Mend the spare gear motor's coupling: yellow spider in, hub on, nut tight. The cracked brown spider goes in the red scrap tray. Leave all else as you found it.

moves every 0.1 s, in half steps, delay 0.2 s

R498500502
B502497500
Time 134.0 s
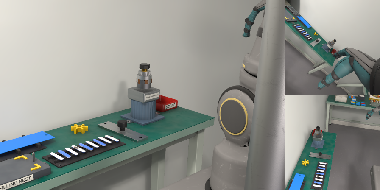C517 R580533505500600500431500573081t513490603i518589604m503590605e566492418

B508491500
B517482500
B525472499
B531464499
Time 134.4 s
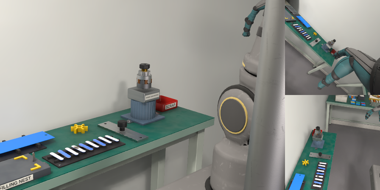C517 R580533507500600501431500573081t513490603i518589604m503590605e566492420

B536459499
B540455499
R500500502 B542452499
B543451499
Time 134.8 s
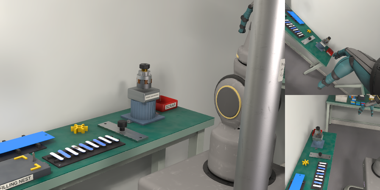C517 R582533526500600500431500573081t513490603i518589604m503590605e568492439

B541453499
B538457499
B533463500
B527470500
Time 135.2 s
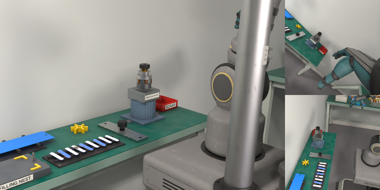C517 R585533556500600500432500573081t513490603i518589604m503590605e570492466

B520478500
B512487500
hold
hold
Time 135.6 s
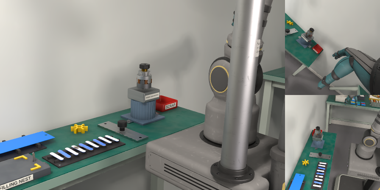C517 R587534573500600500432500573081t513490603i518589604m503590605e572492484

hold
hold
hold
hold
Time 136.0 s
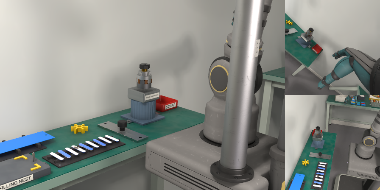C517 R586533572500600500432500573081t513490603i518589604m503590605e572492486

R478508502500512500500t500501501i500499501m500498500
R454516505500524500500t500507501i500493501m500493500
R428522505500536500500t500511501i500488501m500488500
R414526508500542500500t500514501i500490500m500488500
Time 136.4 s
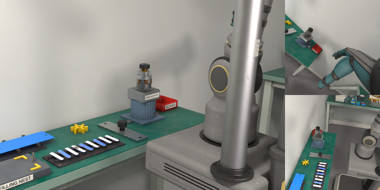C517 R585534573500600500434500575081t513491604i518588605m503589605e572492485

R406530508500546500500t500513500i500494499m500488500
R404532508500548500500t500510500i500493499m500490500
R404532508502548500500t500505500i500497500m500495500
R402532508502550500500t500503500i500496500m500496500
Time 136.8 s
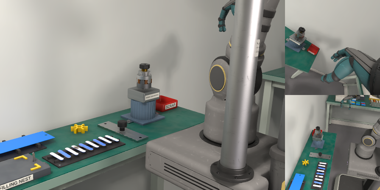C517 R571539574500600500454500589056t513506605i518575606m503574605e573494476

R402532508500550500500t500501500i500500499m500499500
R402534508500548500500t500512499i500493500m500496500
R404534510500548502500t500501500i500499500m500499500
R404534508500548502500i500498500
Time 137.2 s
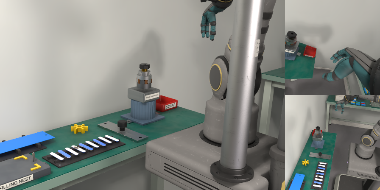C517 R554544575501600500482500598048t513510605i518571605m503569605e568494472

R404532508500550502500t500495500
R402532508500550500500
R402532508500550500500
R402534510502550500500
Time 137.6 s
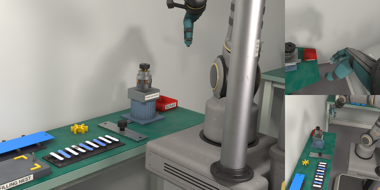C517 R538550576500600499511501599045t513511604i518568605m503568605e561493474

R404534510502550502500
R404532510502548502500
R406530508502548502500
R410530508502546502500
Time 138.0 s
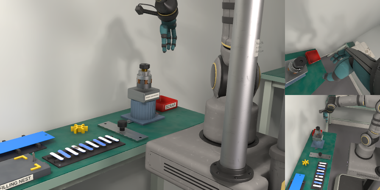C517 R522556577501600499539500592046t513510604i518568605m503568605e556491486

R424526506502538500500
R444520505500530500500
R466512503
hold
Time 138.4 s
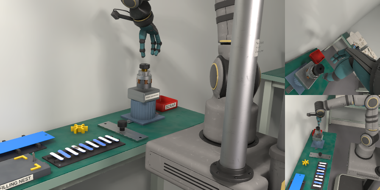C517 R508561578501600500561500580046t513510604i518568605m503568605e553494505

hold
hold
hold
R502520502500510500500t500504500i500498500m500499500
R502540502502520502500t501515498i500491499m500495499
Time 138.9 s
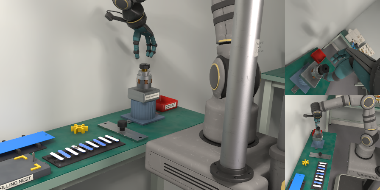C517 R505562578500600500565500576046t513510604i518568605m503568605e551496511

R500552502502518502500t500506500i500496500m500498500
R500546502t500498500i500500501
R500530502500504500500
R500516500i500502500
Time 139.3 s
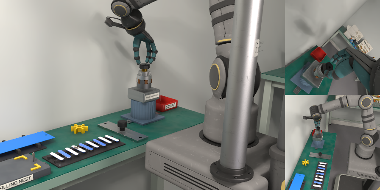C517 R505567578500600500570500571032t513519604i518563605m503565605e550497514

hold
hold
hold
Rt500503500i500497500m500497500
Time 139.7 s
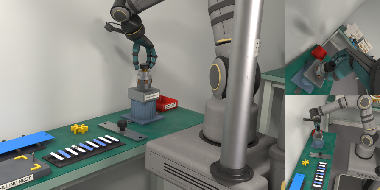C517 R505571578500600500572500570041t513512604i518566605m503566605e549498516

Rt500505500i500495500m500495500
Rt500505500m500495500
R500498502500498500500t500504500i500495500m500499500
R500498500500492500500t500504500i500501500m500501500
R500498500500484500500
R500500500500468500500t500504500
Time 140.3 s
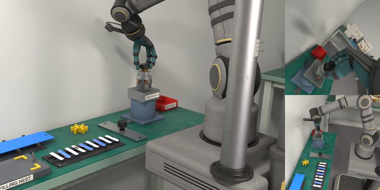C517 R505571578500600500572500570033t513517604i518562605m503563606e549498516

R498500500500448500500
R500500500500416500500t500503500
R500500500500392500500t500504499i500496499m500497499
R502500498500384500500t500512497i500491499m500494499
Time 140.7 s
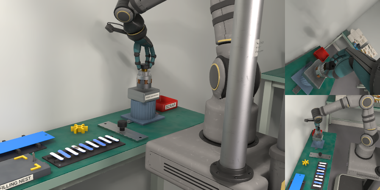C517 R505571578500600500559500581031t513520604i518563605m503565606e551496512

R502500498500388500500t501521493i499485497m500491498
R502498500500396502500t501524491i499485496m500490497
R502498502502408502500t501524491i499485496m501489497
R502496504502416502500m501488497
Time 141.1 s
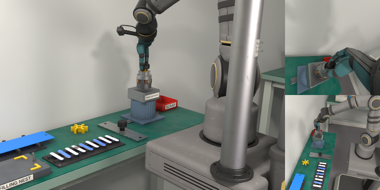C517 R504571577500600499508501600026t515523604i518560605m503563605e555492498

R502496506502420502500t500523491m501489497
R500498506502418502500t499524491
R500498506502412502500
R498496506502406502500
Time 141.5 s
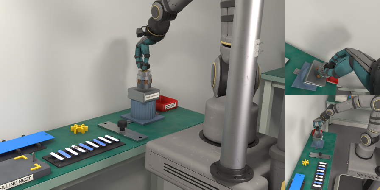C517 R505571577501600499455501589024t516523604i517558605m503562605e556492495

R498498506500392502500
R498498506500378504500t496525490i500489496
R500498508500368504500i500490497m501494498e524532612
R500498508500362504500t493525490
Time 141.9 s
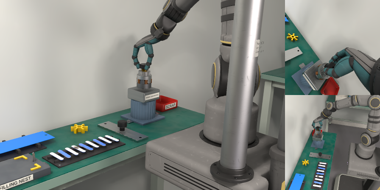C517 R505571576501600500413501548021t518523604i517555604m503559605e557492501

R500498510500362502500i500494498
R498498512500362502500t495522491i500493497
R498498514500362502500t493522491i500490496m500493498
R496496514500368500500
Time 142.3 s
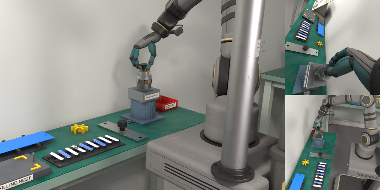C517 R505571575500600500404500473013t523528603i517551603m504556604e561498519

R496498514498404500500t491513495i499490497m500493499
R496498512498446500500t489509497i499489497
Ri499488496m500494499
Rt488505498i500486495m501494498
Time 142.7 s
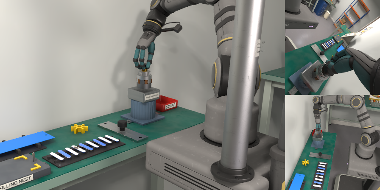C517 R506571576499600501443500418000t528542597i518551603m503553603e557510535

Rt488506498i500485495m501493498
hold
R496494510502502498500t491503500i499488496m500495499
R496484510t490490505i499497499m500502500
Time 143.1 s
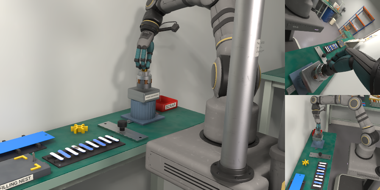C517 R506571576499600499456499410000t528547596i518551604m504552604e556511537

R496474510t488473508i500510501m500511501
R496466510502500498500t488465508i500515501m500515501
R496470510t485461507i500515501m500513501
R496486506t486468502i500508500m500507500
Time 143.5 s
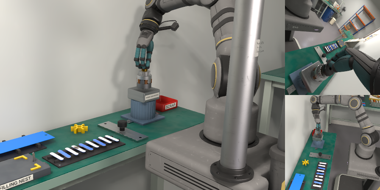C517 R505570576500600500456500410000t529546597i517552605m504552604e556511536

Rt492491500m500502500
Rt497501500
Rt500506500
Rt501504500
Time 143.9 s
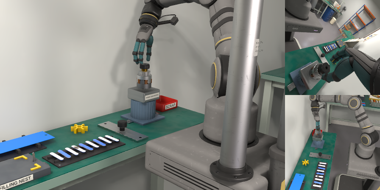C517 R505566577500600501456501410047t513507604i518566605m504566605e555511536

hold
Rt500499501i500503501m500501500
Rt500492501i501510501m500506501
Rt500484501i502515501m501515501
Rt500480498i502519498m502520500
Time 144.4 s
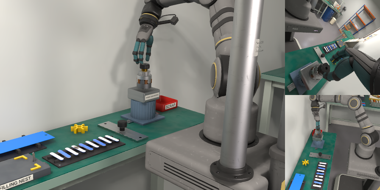C517 R505565577500600501456501410042t513512604i518567606m504566605e555511536

Rm502517499
Rt500492498
hold
hold
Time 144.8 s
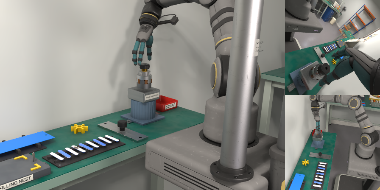C517 R505565577500600501456501410080t513493604i520586605m505585606e555511536

Rm500501500
R500500500500504500500t500502501i500495501m500498500
R498500500500540500500t500507501i500489501m500492500
R498500500500582500500t500512501i500486501m500488500
R498498500500616500500t500512501i500488500m500488500
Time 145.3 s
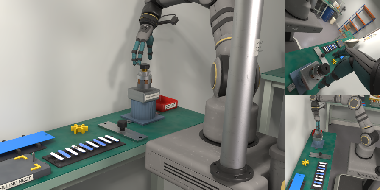C517 R505565577500600501455501411081t512490603i520588605m506589605e555511536

R500498500500628502500i500489500m500488500
R500498500500634502500t500506499i500495500m500488500
R500498502502634502500t500503498i500495500m500495500
R500500502502636500500t500507499i500496500m500495500
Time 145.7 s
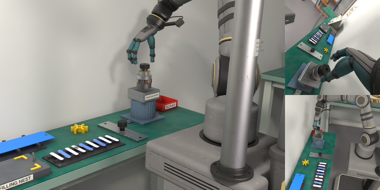C517 R505566577501600501415501448058t512503606i520572605m506575605e560502525

R500500502502634502500t500501500i500498500
R502500502502626502500t501510500i500493500m500492499
R500498502502616502500t500503500i500499500m500499500
R500498502502608500500t500507499i500497499m500497499
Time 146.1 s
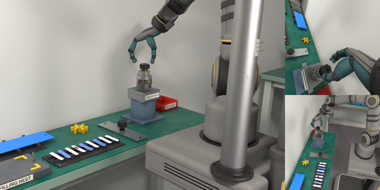C517 R504566577501600500403501524046t512508605i520567605m506568605e559493505

R498498502502600500500t499500500i500502500m500502500
R496498502502596500500
R496498502502594502500t500498500
R498498504502596500500
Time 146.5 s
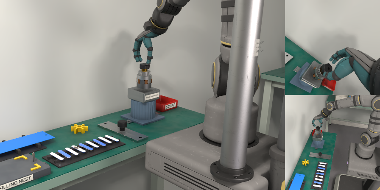C517 R505566577502600499444501583038t512514604i520564605m506565605e556491493

R498498506504598500500
R500496506504608500500e507510574
R500494508506618500500
R502492508506596500500
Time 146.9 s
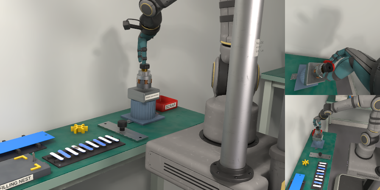C517 R504566577501600498496502600041t512512604i520565606m506566605e555491494

R502496506506558500500
hold
hold
R500500500
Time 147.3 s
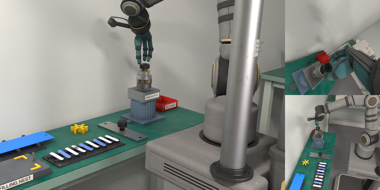C517 R504565578501600501544499590041t512512604i520565606m506566605e556494509

hold
R500504502
R500514502496498502500
R500524502
R500528502
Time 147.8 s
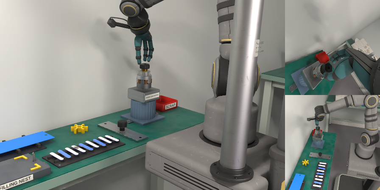C517 R505566578501600501545499589041t512512604i520565606m506566605e556495510

R500526500
hold
hold
hold
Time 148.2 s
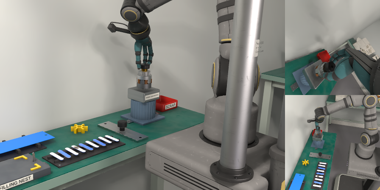C517 R505570578500600500545500589041t512512604i520565606m506566605e556495512

hold
Rt500505500i500495500m500496500
Rt500506500m500495500
Ri500495500m500498500
Rt500504500i500494500m500501500
Rt500504500i500499500
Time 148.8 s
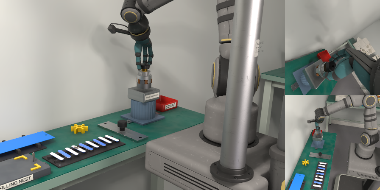C517 R505571578500600500545500589037t513514604i520563606m506565605e556495512

hold
Rt500504500
Rt500504500
Rt500504500
Rt501510498i499492499m500494499
R500500502t502523492i499485496m499487496
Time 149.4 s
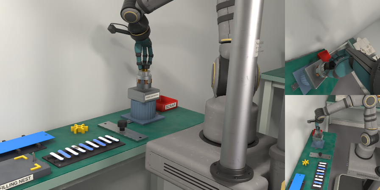C517 R504571578500600500545500589030t513521604i520561606m506566605e556495512

Rt504535483i498479493m499481493
R500500502500496500500t504536482i498479493m499481493
R500498502500488500500m500481493
R502498502500480500500t502528487i497485495m500484495
R502498502500476500500
